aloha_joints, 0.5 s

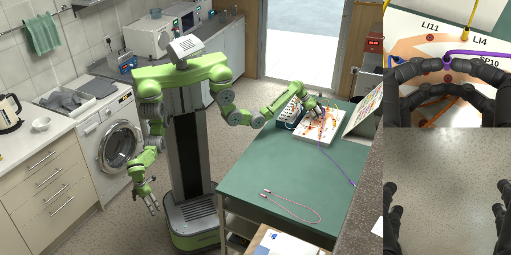R joints 26 -37 96 55 113 157 58, 396 -342 818, -2 3 -100, 87 48 0, 126, tips 18 -74 147, 18 74 147, -18 74 147, -18 -74 147. L joints 94 18 33 74 58 -110 97, 138 814 886, 35 56 -75, 85 -53 0, 6, tips 19 10 130, 18 -12 131, -18 -5 131, -18 6 132. Torso joints 579. Base. Camera 1642 -339 2111, -80 18 -57, 28 96 -9
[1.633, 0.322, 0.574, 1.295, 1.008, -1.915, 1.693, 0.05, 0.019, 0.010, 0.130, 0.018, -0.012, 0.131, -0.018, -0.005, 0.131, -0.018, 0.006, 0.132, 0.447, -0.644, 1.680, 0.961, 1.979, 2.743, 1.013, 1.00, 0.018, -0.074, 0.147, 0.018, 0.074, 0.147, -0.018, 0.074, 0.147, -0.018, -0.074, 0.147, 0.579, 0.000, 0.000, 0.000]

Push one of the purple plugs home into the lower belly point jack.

[1.638, 0.281, 0.567, 1.322, 0.998, -1.888, 1.665, 0.00, 0.019, 0.007, 0.128, 0.018, -0.007, 0.128, -0.018, 0.001, 0.128, -0.018, -0.002, 0.128, 0.446, -0.644, 1.680, 0.961, 1.979, 2.743, 1.013, 1.00, 0.018, -0.074, 0.147, 0.018, 0.074, 0.147, -0.018, 0.074, 0.147, -0.018, -0.074, 0.147, 0.579, 0.000, 0.000, 0.000]
